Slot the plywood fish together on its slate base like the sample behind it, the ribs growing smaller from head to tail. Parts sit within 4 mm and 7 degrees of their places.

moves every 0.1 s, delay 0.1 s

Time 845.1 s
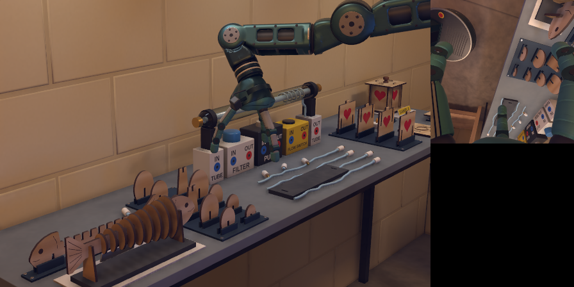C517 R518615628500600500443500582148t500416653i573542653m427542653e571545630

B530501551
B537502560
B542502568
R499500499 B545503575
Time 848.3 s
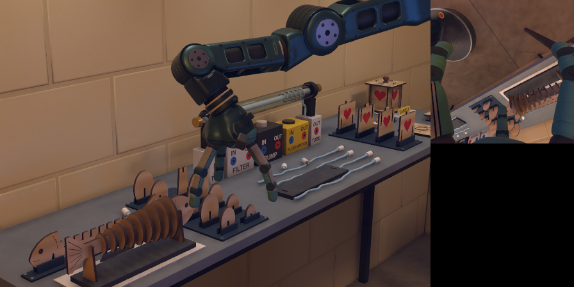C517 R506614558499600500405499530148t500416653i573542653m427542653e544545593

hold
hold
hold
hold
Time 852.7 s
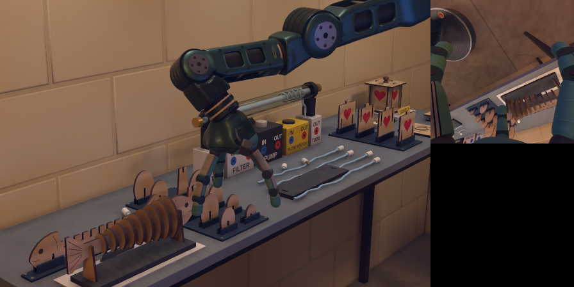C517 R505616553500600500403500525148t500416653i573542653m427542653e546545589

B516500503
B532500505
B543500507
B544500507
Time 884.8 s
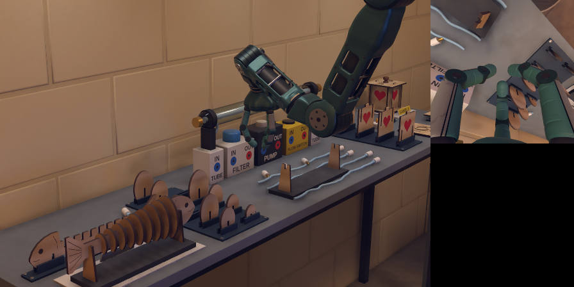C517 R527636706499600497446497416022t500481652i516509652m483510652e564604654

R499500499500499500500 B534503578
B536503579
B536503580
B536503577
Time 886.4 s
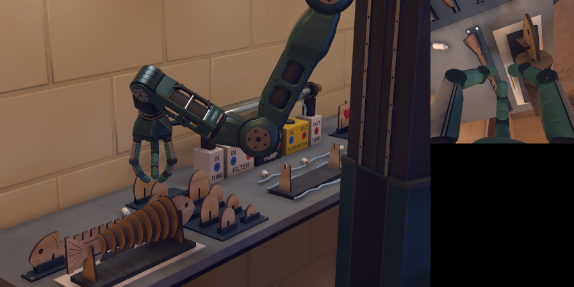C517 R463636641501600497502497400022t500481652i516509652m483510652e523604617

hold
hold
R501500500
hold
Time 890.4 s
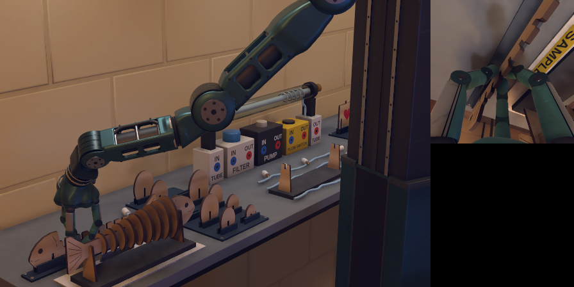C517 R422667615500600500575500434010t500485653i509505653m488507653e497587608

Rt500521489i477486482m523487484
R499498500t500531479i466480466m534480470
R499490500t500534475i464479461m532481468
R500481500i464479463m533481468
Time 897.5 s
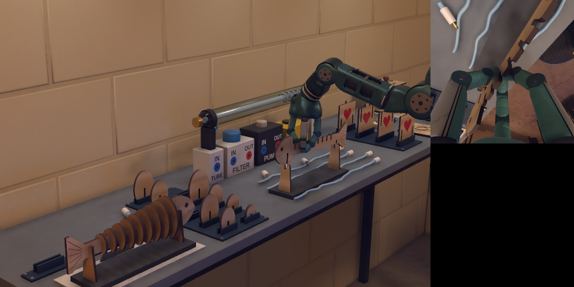C517 R563647730497600498575501434000t500487652i505503651m495503649e633602686

R500506499
R500506499
R500506500
R500506500
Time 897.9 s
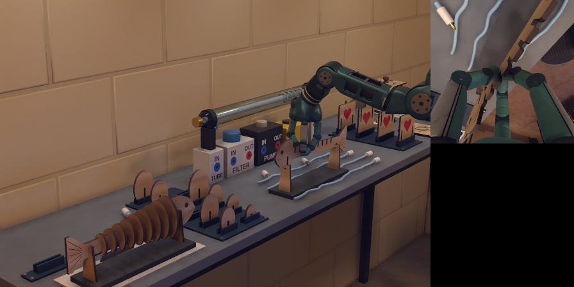C517 R563650730497600498575501434000t500487652i505503651m495503649e634602686

R500506500
R500505500
R500504500
R500503500
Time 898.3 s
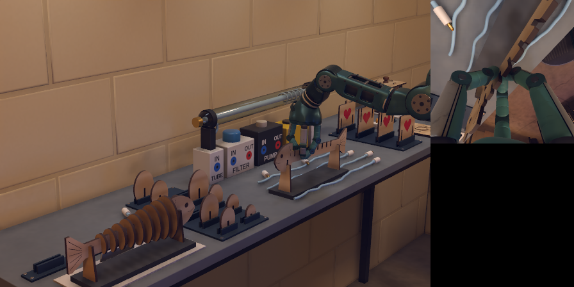C517 R563652730497600498575501434000t500487652i505503651m495503649e634602686

R500503500
hold
hold
hold
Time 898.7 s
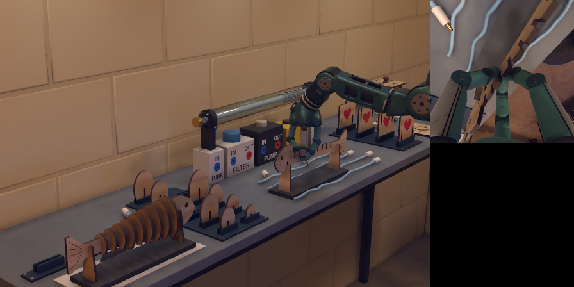C517 R563653730497600498575501434000t500487652i505503651m495503649e634602686

R500501501
R500502501
R500503500
R500504500501500498500
R500505500502500498500
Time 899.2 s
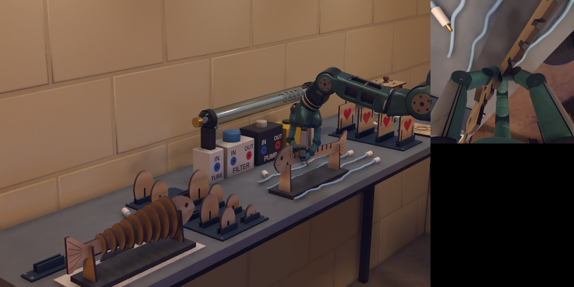C517 R563654730497600498575501434000t500487652i505503651m495503649e634602686

R500506499502500498500
R500507499502500498500
R500507499502500498500
R500508499502500498500
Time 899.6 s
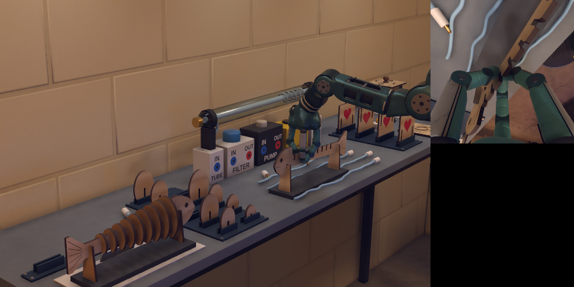C517 R562655730499600501575501434000t500487652i505503651m495503649e633602685

R499508498502500497500
R499508498m532482469
R499509498
R499508499t500533477
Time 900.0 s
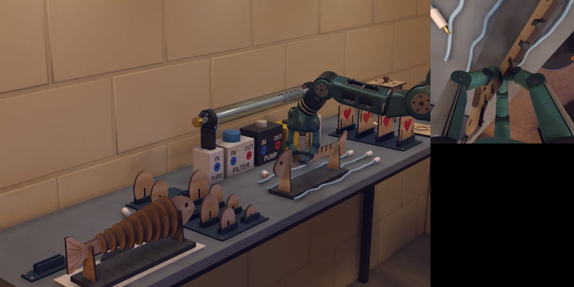C517 R562656729501600504575501434000t500487652i505503651m495503649e632602685

R500507498
hold
R500504499
hold
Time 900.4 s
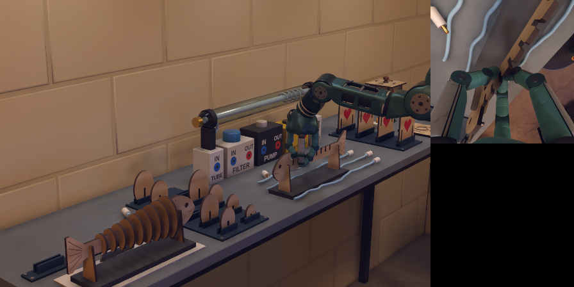C517 R562657729502600504575501434000t500487652i505503651m495503649e632602685

hold
R500502499
R500500499t500526484i472484474m526485478
Rt500509496i489494493m510494494
Rt500499500i501500500m499500500
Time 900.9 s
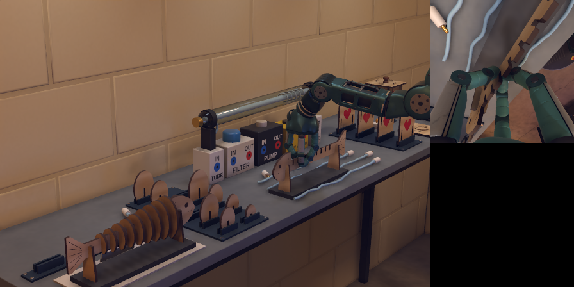C517 R562657729502600504575501434000t500487652i505503651m495503649e632602685

Rt500499500
Rt500499499i501501499m499501499
Rt500499499i501501499m498501499
Rt500496500i505503500m495503501
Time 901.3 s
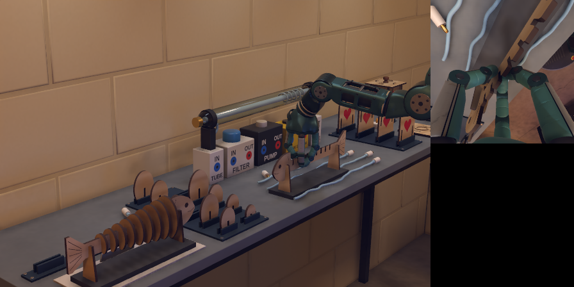C517 R562657729502600503575501434006t500484653i507504652m493504650e632602685

Rt500495500i509505501m493504502
Ri509505501m493504503
Rt500499500i506503501m495503502
Rt500502500
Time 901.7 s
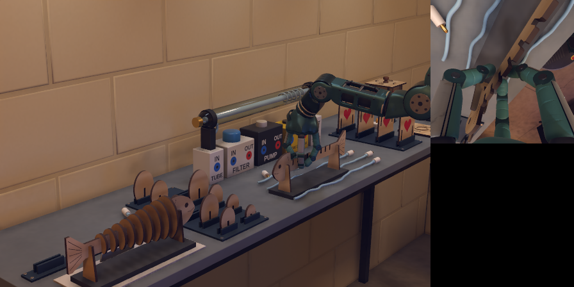C517 R562658729502600503575500434019t500479652i514508652m487508651e632602685

Rt500502500m498501501
hold
hold
R500490500
R501480500
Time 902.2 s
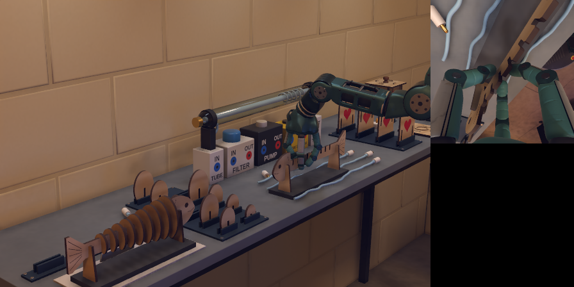C517 R562658729502600503575501434022t500481652i517510652m484509652e632602685

R500472500
R499469499
R495467493499500501500
R491470485497500502500
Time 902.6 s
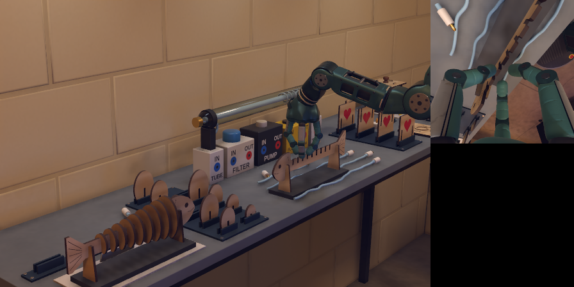C517 R562647729502600504575501434022t500481652i517510652m484509653e631601685

R483482472496500503500
R477494462495500504500
R474503456494500504500
R473506456494500505500
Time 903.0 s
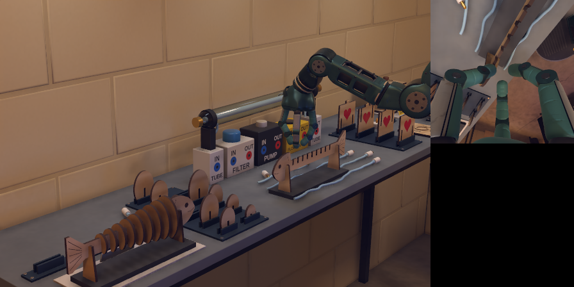C517 R555639718498600499575501434022t500481652i517510652m484509653e628600683

R473507456494500505500
R473506456493500506500
R473506456493500506500
R474507456494501505500
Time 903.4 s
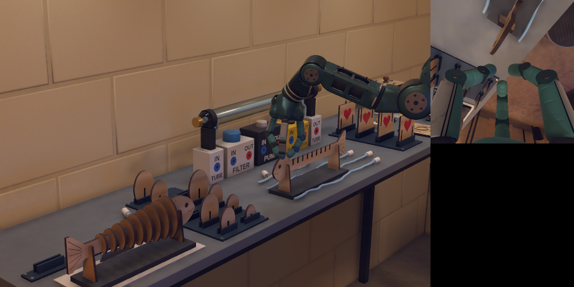C517 R543642700491599490575501434022t500481652i517510652m484509653e625599677

R474507456494501505500
R473507455494500506500
R474508456494500506500
R475510459494500505500
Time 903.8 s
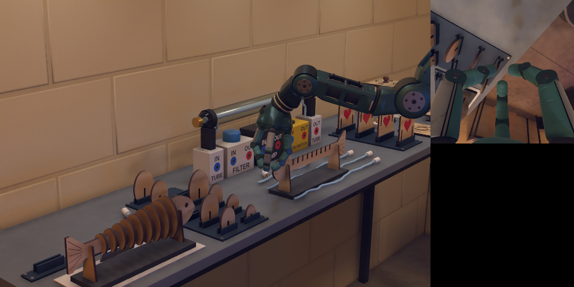C517 R532645681483597481575500434022t500481652i517510652m484509653e620597672

R480517468495500504500
R486524477497500503500
R493525488498500502500
R497521496
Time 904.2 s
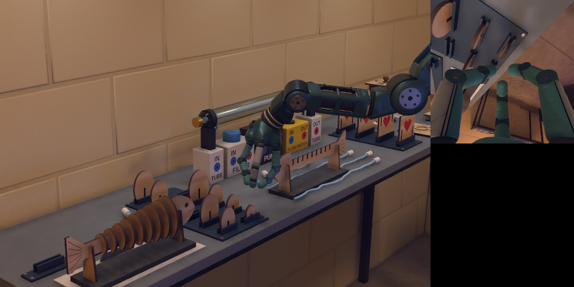C517 R523651667478594475575500434022t500481652i517510652m484509653e615594668

R500512500
hold
R501500500
hold
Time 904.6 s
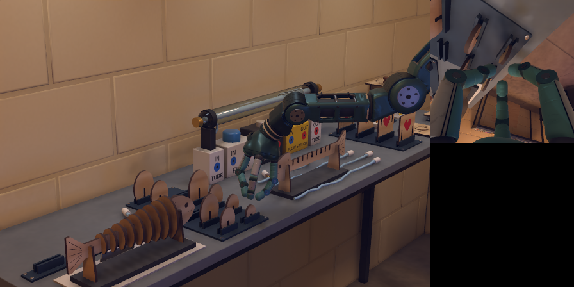C517 R522657666477594474575500434022t500481652i517510652m484509653e614593667

R500502500
R500507500
R500512500
R501514500
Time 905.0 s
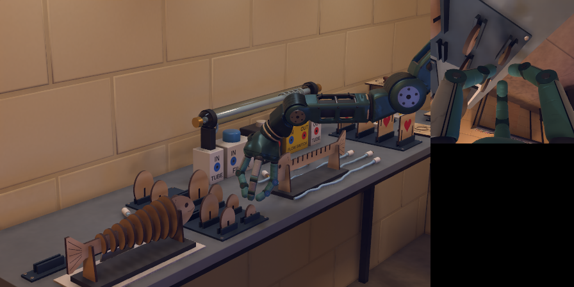C517 R522658665477594474575500434022t500481652i517510652m484509653e614593667

R500515500t500502500i498499500m503499500
R500514500t500505500i496498500m504497500
R500512500m505497500
R500508500t500505500i496497500m505497500
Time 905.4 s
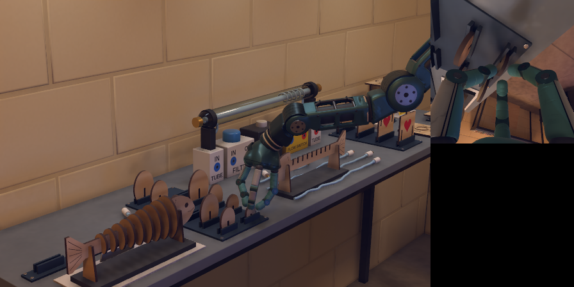C517 R523665665477594474575500434016t500484652i515508653m486508653e612591667

Rt500505500i496497500m505497500
Rt500499500i496497500m505497500
Rt500499500i495497500m506497500
Rt500508496i492495495m509495494
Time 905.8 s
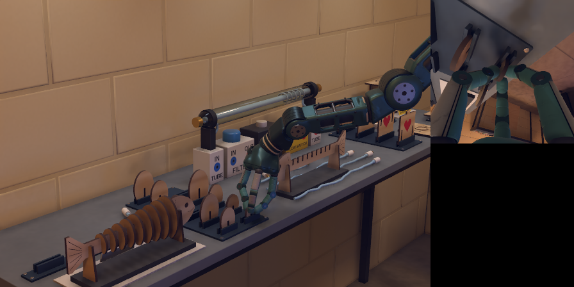C517 R523666666477594474575500434009t500485653i511506653m490506654e612591667

Rt500523488i478487484m522487483
Rt500533478i468481470m532481468
Rt500535475i468481468m534480466
Ri469481469m533480467
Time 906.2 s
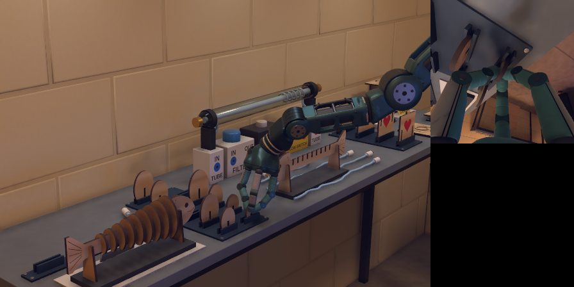C517 R523666665477594474575500434001t500487652i506503650m494503651e612591667

Rt500534476i467481467m534480465
R500498500
R500489500
R500479500
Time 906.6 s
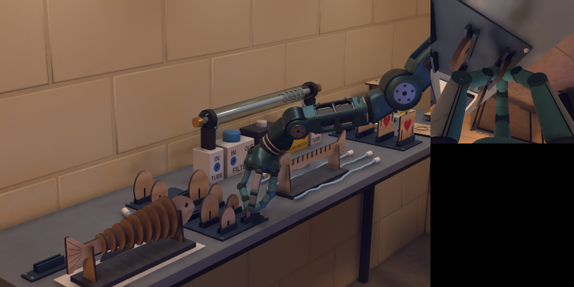C517 R523666665477594474575500434000t500487652i505503650m495503650e612591667

R501470501
R502465503500501499500
R507464509500504499500
R512466518500508500500
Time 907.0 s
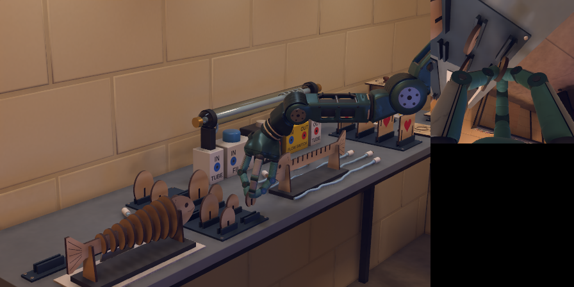C517 R523653666477594475574500433000t500487652i505503650m495503650e616594668

R520475529500513500500
R525484536500517500500
R527489538500519500500
R526491538500519500500
